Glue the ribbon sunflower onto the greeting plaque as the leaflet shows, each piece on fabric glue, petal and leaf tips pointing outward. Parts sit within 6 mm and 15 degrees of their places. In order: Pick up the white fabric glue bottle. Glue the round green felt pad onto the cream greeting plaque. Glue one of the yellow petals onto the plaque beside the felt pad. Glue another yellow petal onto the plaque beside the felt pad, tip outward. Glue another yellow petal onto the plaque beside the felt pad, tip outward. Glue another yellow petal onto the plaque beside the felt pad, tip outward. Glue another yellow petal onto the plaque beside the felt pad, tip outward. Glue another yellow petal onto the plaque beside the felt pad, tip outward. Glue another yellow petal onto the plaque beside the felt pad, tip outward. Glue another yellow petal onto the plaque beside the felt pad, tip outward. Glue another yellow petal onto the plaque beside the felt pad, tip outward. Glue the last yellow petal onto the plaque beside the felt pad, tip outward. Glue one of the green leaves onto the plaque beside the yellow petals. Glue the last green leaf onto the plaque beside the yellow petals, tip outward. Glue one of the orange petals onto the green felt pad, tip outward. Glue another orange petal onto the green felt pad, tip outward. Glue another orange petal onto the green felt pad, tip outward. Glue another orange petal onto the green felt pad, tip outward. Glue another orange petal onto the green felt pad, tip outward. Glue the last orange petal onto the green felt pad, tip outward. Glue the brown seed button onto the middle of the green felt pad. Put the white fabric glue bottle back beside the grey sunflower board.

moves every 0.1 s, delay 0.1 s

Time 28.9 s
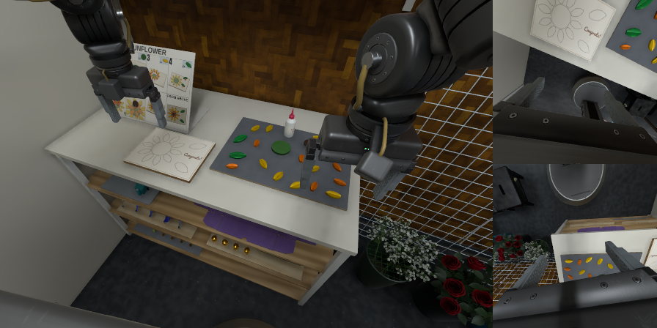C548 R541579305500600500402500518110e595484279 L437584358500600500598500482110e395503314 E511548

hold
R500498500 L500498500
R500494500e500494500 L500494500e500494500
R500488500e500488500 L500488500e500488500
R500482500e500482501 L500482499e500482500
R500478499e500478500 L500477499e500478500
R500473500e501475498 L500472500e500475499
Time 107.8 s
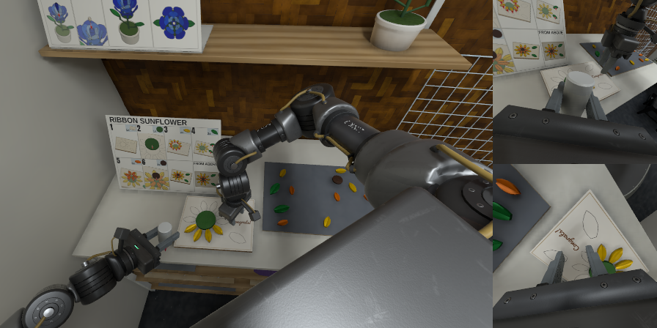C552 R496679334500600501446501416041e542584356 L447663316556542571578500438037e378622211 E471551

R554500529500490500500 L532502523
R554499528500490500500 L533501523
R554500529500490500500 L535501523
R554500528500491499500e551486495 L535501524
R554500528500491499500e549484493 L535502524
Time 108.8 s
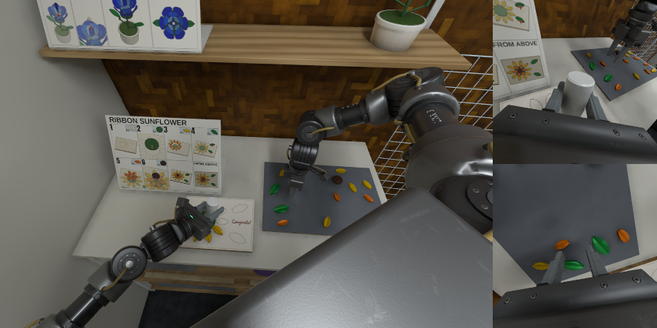C552 R547679361500600500475500403041e592572352 L479667339556542571578500438037e402633236 E471551

R553500528500491500500e527488488 L523512516
R553499528501491500500 L516509511
R554500529501490500500 L507505505
R553502528500490500500
R553504528500491499500 L500500500
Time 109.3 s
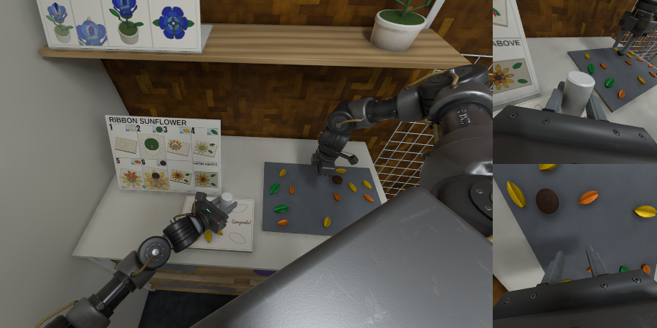C552 R573679375500600500491500400041e606568346 L488671345556542571579500438037e413634243 E471551

R553506528500491499500 L500500500
R553508528501490499500
R552509528501490500500
R545508524501492500500e491508505
R535506519501494500500
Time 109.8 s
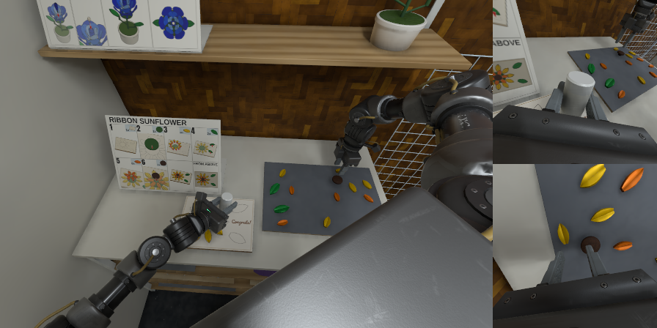C552 R599683389500600500507500400041e608570344 L488671345556542571579500438037e413634243 E471551

R519503511
R508501504
R501500500
hold
hold
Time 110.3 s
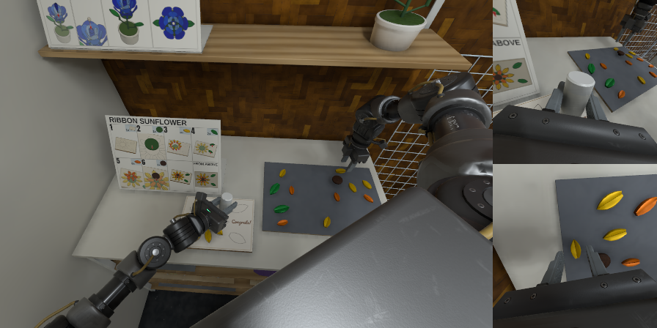C552 R606684393500600501511501401041e605572345 L488671345556542571579500438037e413634243 E471551

R500513500500502500500 L500505500
R499524501500504500500 L500510500
R499525500 L500512500
R499515501 L500509500
R500506500 L500505499
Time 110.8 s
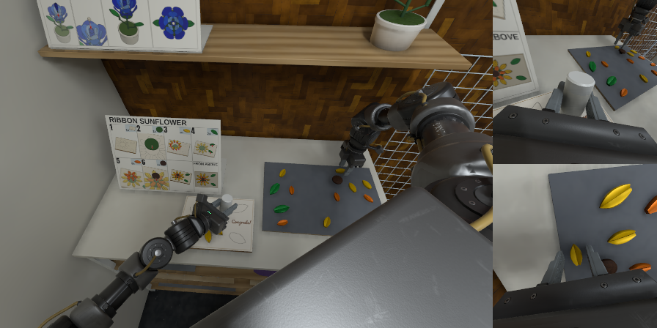C552 R606692393500600500507500400041e602578346 L488675345556542571579500438037e414634243 E471551

R500501499500500500500
L500501499
R500500500500500500472
hold
hold
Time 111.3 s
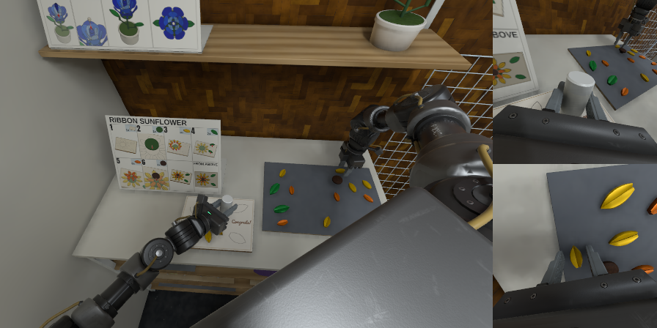C552 R606693393500600500507500400041e601579346 L488675345556542571579500438037e415635243 E471551

hold
hold
hold
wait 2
R499485500 L500490499e493497502
R497472498 L497479498
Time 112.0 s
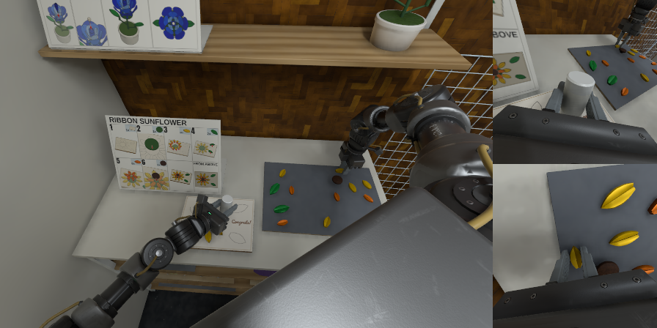C552 R606693393500600500507500400022e600580346 L488675345556542571579500438037e415635243 E471551

R484463492500501500500 L485471492
R469466484 L471473484
R454478478499502500500 L459482478
R447490475e501490501 L453491475
R443499473499502500500e493495505 L451497474
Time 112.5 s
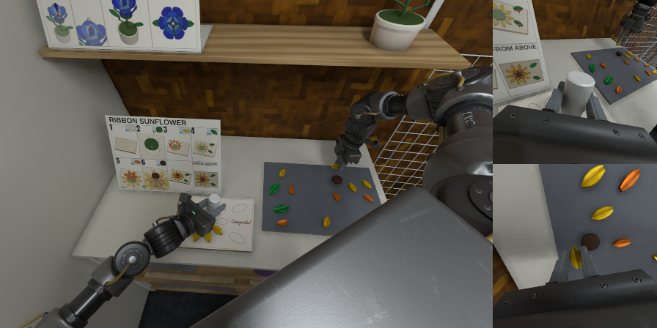C552 R593679387500600501505501400022e609568344 L476665339556542571579500438037e403632239 E471551

R443501473 L452498474
R443501473500502500500 L452498475
R444500473 L454498474
R443500473 L461498478
R444500473499501500500 L470498484
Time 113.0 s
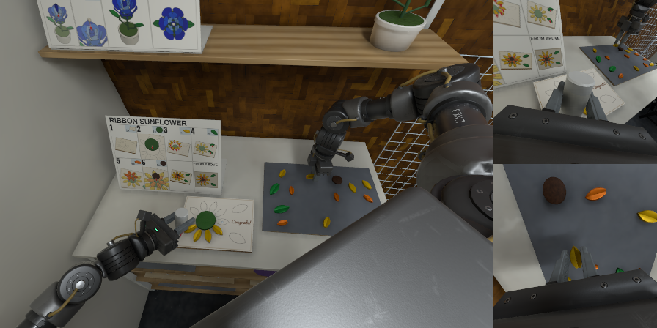C552 R565679374501600501503501400022e603568347 L453664326556542571579500438037e386627223 E471551

R443501473499502500500e468507515 L483499491
R444501473500502501500e464508515
R444501473500502501500e459508515
R444500473
R443500473499501500500
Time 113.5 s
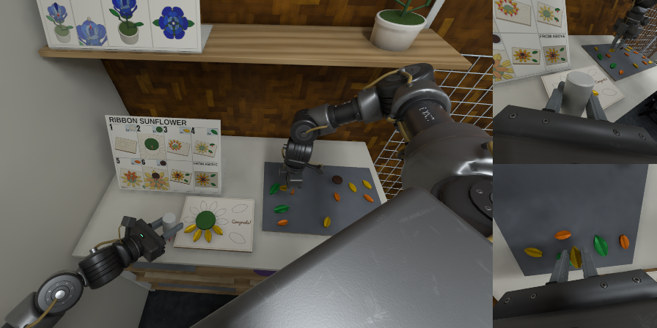C552 R538679361500600501500501400022e588572354 L447663322556542571579500438037e380624217 E471551

R443501472500501500500
R444502473500502500500
R444503473500502500500
R444506473e442512501 L500500500
R444509473500501500500
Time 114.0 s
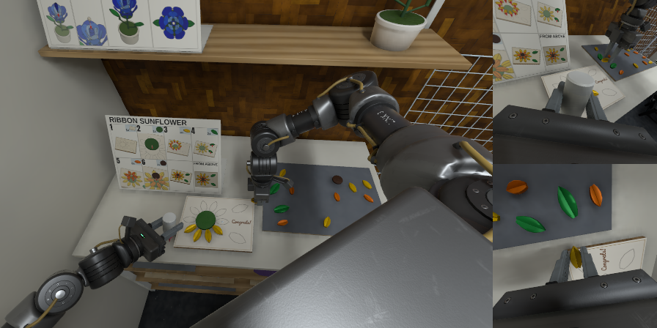C552 R511680348500600500497500400022e564578358 L447663322556542571579500438037e381624217 E471551

R444511474500502500500
R446512474
R453511477
R463510482501501500500
R478506490
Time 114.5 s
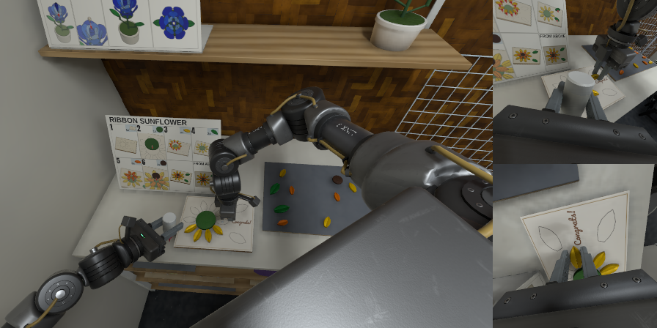C552 R486686336501600500495500400022e537586354 L448663323556542571579500438037e381624217 E471551

hold
R500500500500500501500
hold
hold
R500506500e497501499
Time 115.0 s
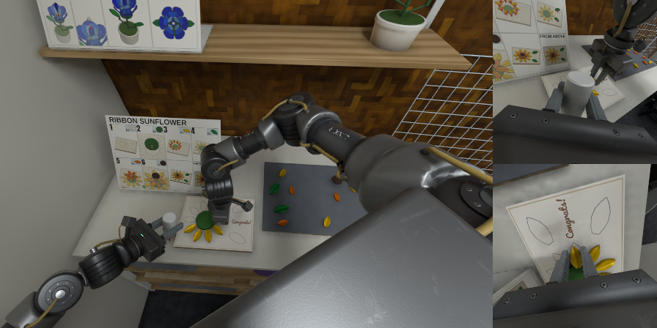C552 R482687334500600501494501400022e532588352 L447663322556542571579500438037e380624217 E471551

R499513501
R499515501
R500511501
R501506500
R501502500500500500510
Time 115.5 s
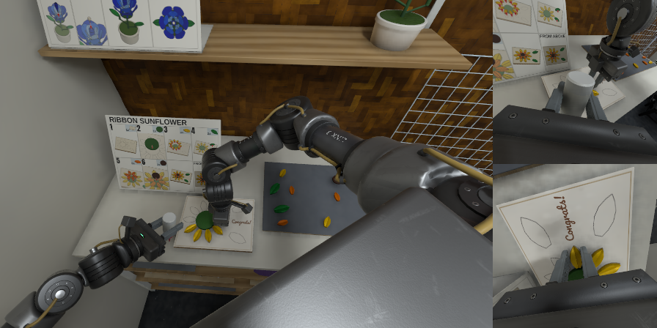C552 R482691334500600500494500400022e531590351 L447663322556542571579500438037e381624217 E471551

R501501499500500500505
hold
R500500500
hold
hold
R500497500
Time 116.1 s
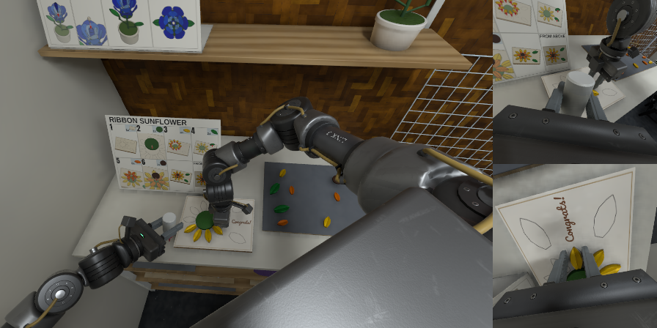C552 R482692334500600500494500400027e531590351 L447663322556542571579500438037e381624217 E471551

R500486500
R504473501
R520468503
R539472506500501499514
R554483509e550483514 L502500502
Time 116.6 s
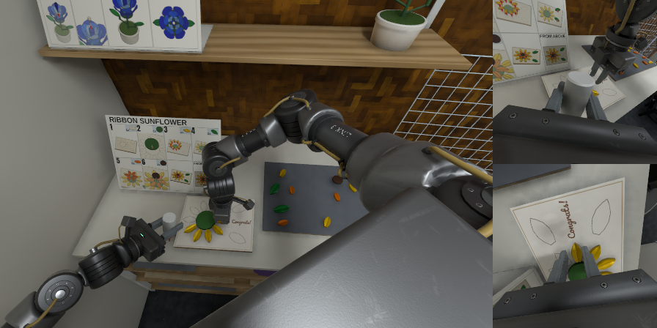C552 R485684335500600501494501400027e535585354 L448663323556542571579500438037e381624217 E471551

R560493511e557487510 L503500506
R562499512e563491506 L504501510
R563500512500501500500e564492501 L505501513
R562500511 L507502516
R562499510500501500500 L508502519
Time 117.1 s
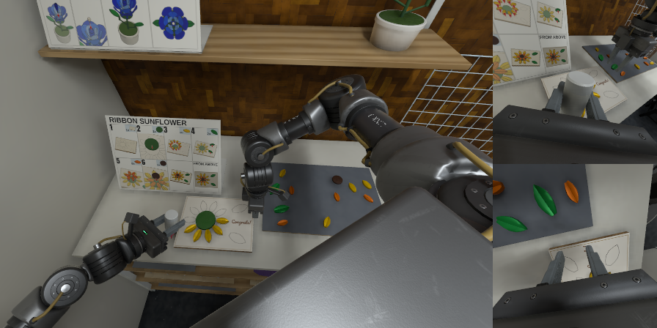C552 R512679340500600501493501400041e562580358 L449664326556542571579500438037e382625220 E471551

R563500509 L508504521
R563500509 L508505521
R564500508500501500500 L509507521
R563499506e557485478 L509507521e510500522
R563499503500501500500 L508508520e510500521
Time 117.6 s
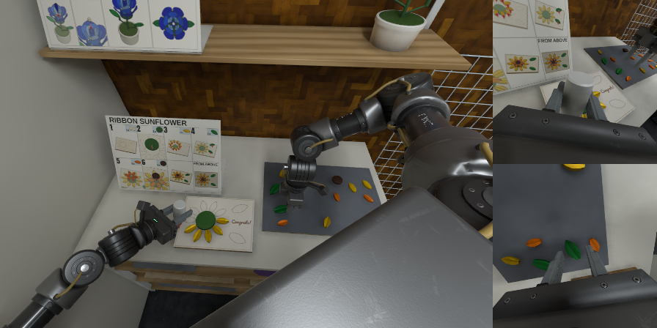C552 R543680344500600501492501400041e593575351 L453666336556542571578500438037e388626230 E471551

R562500501 L507508519
R563500497500501500500 L506508516
R563500495500501500500 L505507513
R563501491500501500500 L504506510
R562503487 L503504507
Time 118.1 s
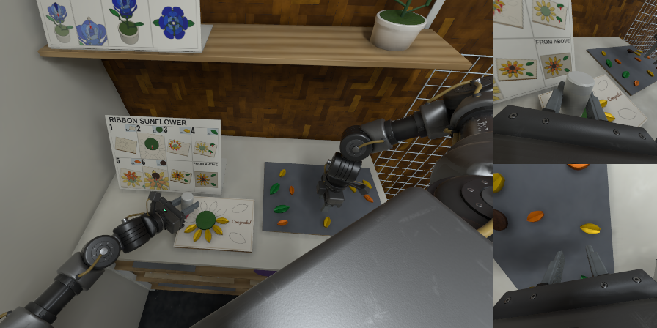C552 R573679344500600500490500400041e618568336 L456670344556542571578500438037e393626238 E471551

R560504482500501500500 L501502504
R559506478
R557508474500501500500
R556509473
R547508475
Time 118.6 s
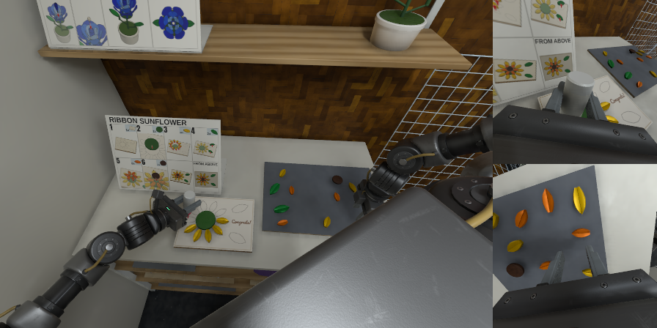C552 R602682336500600500489500401041e634561319 L457671346556542571579500438037e394626240 E471551

R538506480
R521503488
hold
hold
hold
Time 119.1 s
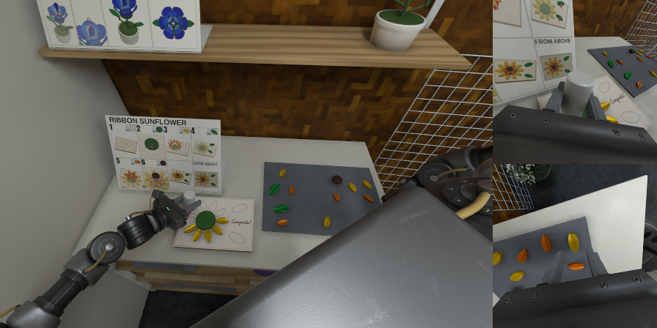C552 R617684328500600500489500401041e638557312 L457671346556542571579500438037e394626240 E471551

hold
R499513501500498500500 L501505500
R498524502500497500500 L501510500
R499524501500497499500 L501513501
R499515501 L500510501
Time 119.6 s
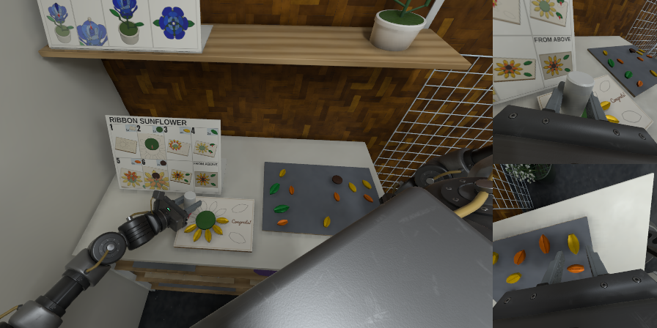C552 R617689328500600500491500400041e636561316 L457673347556542571578500438037e395627241 E471551

L500505500
hold
hold
R500500500500500500472
hold
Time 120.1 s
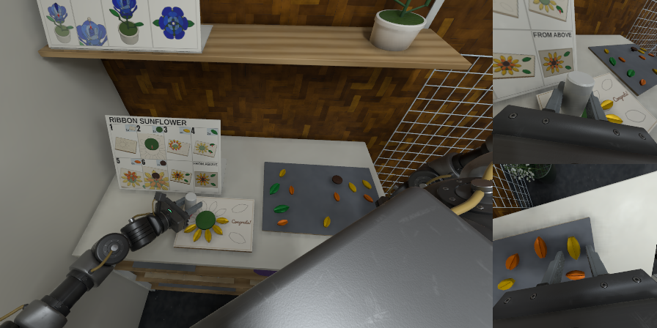C552 R617693328501600500492500400041e634563319 L457675347556542571579500438037e397627241 E471551

hold
hold
hold
hold
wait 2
R500485500 L499490499
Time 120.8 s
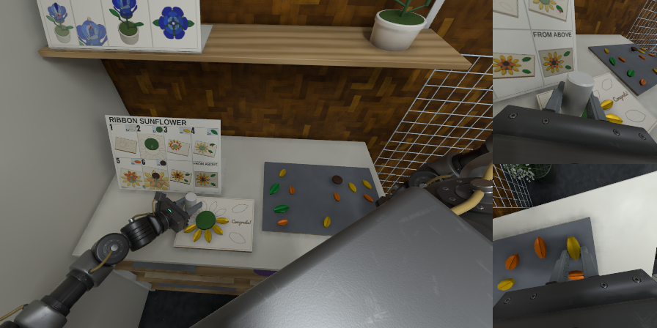C552 R617693328501600500492500400022e634563318 L457675347556542571579500438037e396627241 E471551

R497471501 L496479499
R484463508 L483471499
R467468514 L468473496
R453480521 L453482496
R445492525 L447492496
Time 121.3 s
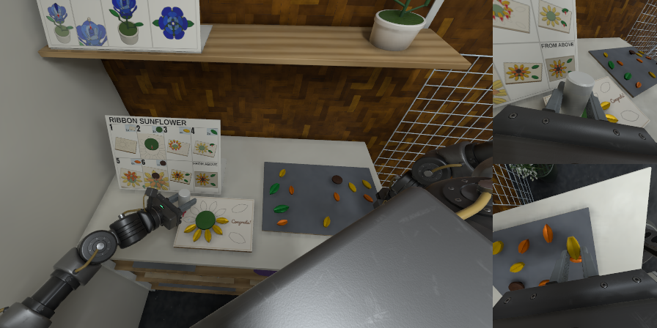C552 R611681331500600501492501400022e638558314 L451667346556542571579500438037e390624239 E471551

R441499525 L445498496
R439500522 L445498495
R440500518 L445497494
R438500515 L446496494
R438500513 L455497495
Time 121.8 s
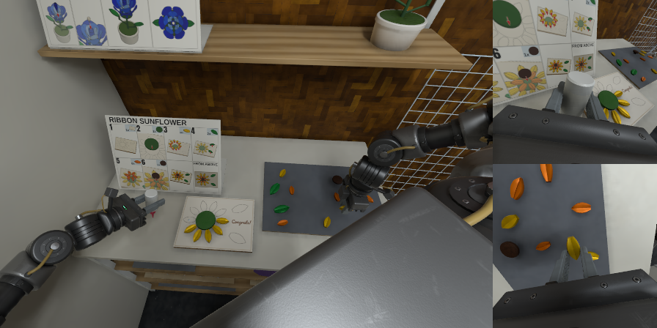C552 R584679341501600500492500400022e626566328 L425664343556542571579500438037e378617234 E471551

R437500511 L466498497
R437500508 L481499498
R437500506 L492500499
R438500502
R437500501
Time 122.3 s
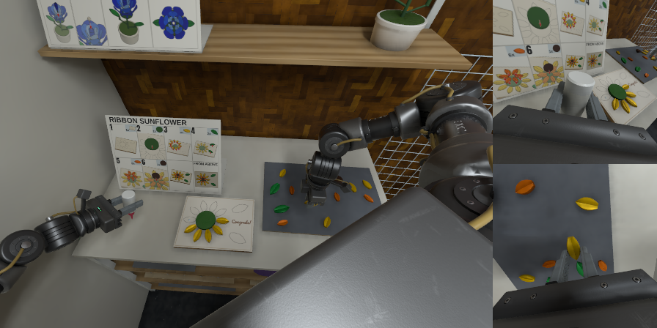C552 R554679346501600500492500400022e605575345 L411663342556542571579500438037e374612232 E471551

R436500499e441511523
R436500498e439508520
R437500496500499500500
R438500495
R439500493
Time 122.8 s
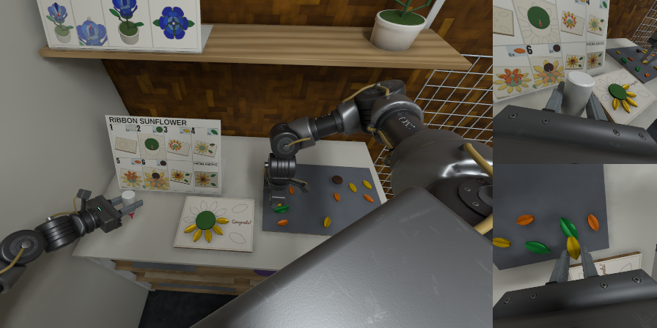C552 R523679346501600500492500400022e576581355 L411663342556542571579500438037e374612232 E471551

R438500493
R437500492
R438501492
R438502491e439503491
R438503491e439503487
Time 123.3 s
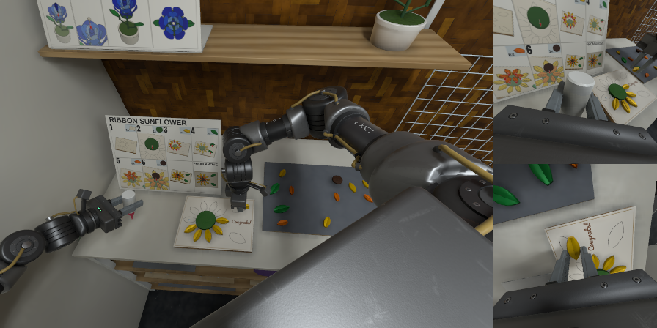C552 R493680343501600500493500400022e546586355 L411663342556542571579500438037e374612233 E471551

R438505491e440503483
R439508491e441505478
R439511492
R440512492
R448511493
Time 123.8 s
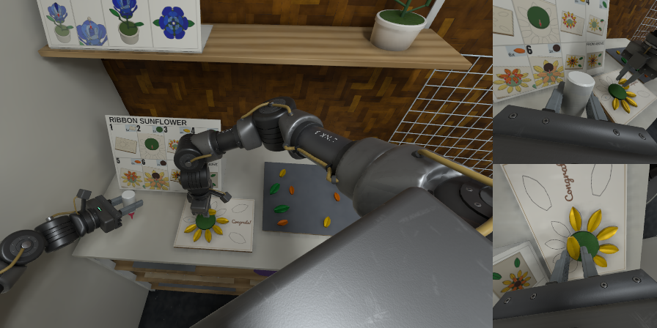C552 R463683339501600500493500400022e517588346 L411663342556542571579500438037e374612233 E471551

R460509495
R478506497
R491503499
hold
hold
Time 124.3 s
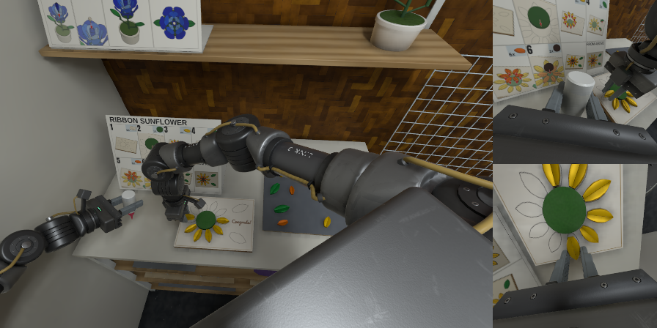C552 R447687336501600500493500400022e500590335 L411663342556542571579500438037e374612233 E471551

hold
R500507500
R500513500
R501515500
R500510501
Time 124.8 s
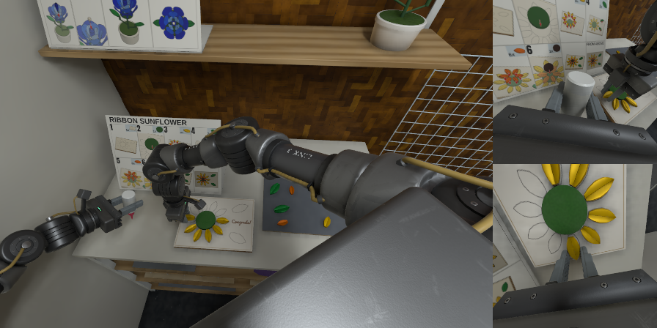C552 R447689336501600500493500400022e499591333 L411663342556542571579500438037e374612233 E471551

R501506500
R501502500500500500510
R501502500500500500505
hold
R500500500
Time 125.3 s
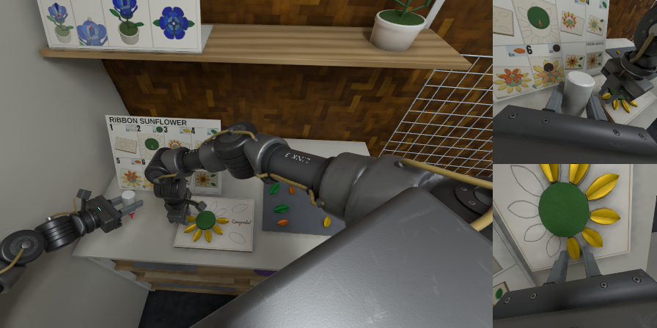C552 R447692337501600500493500400032e499593332 L411663342556542571579500438037e374612233 E471551

R500498500
R500487500
R503475500500498500500
R517468500500494500500
R534470500500489500514e537481535 L502499500
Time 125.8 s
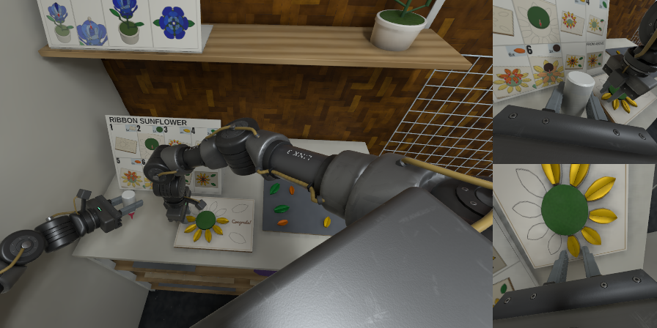C552 R447688337501600500494500400027e500590334 L411663342556542571579500438037e374612233 E471551

R550480502500486500500e548486536 L507500502e500498503
R557491502499485500500e552492532 L514500504e503500504
R561499502499484500500e554497526 L524500507
R561501502499484500500e555496523 L532501508
R560500502500485500500 L537501509
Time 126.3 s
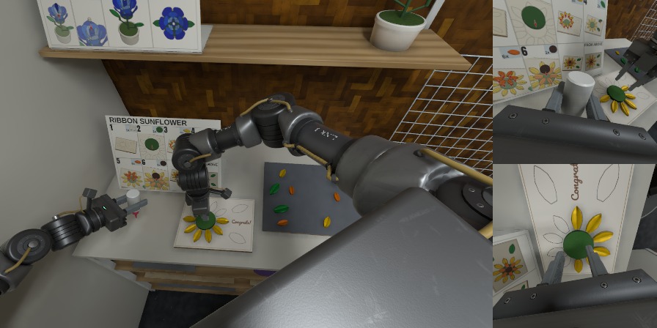C552 R469680337500600501515501401041e522585350 L415664343556542571578500438037e375613234 E471551

R561500503500485499500 L538501510
R561500503500485499500 L539501510
R560500503499485499500 L540501510
R560500503499485500500 L539502510
R560500503500485500500 L539503510
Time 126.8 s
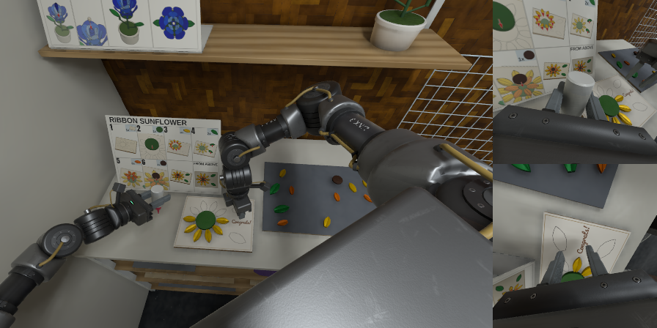C552 R498679339500600501540500408041e548583357 L434664348556542571578500438037e383618239 E471551

R560500502500485500500e557491499 L538506510
R559500501500485500500e556489496 L538508510
R558499501500486500500 L536510509
R559500500500486499500 L534512508
R560501499500485499500 L526511507
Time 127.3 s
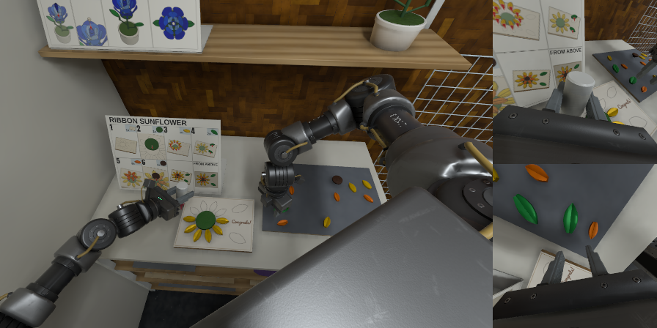C552 R526679340500600501562501421041e576579356 L452668353556542571578500438037e394623246 E471551

R560503498500485500500 L518509505
R560505496499485500500 L509505502
R559507495499485500500
R558508494500485500500
R557508493500485500500
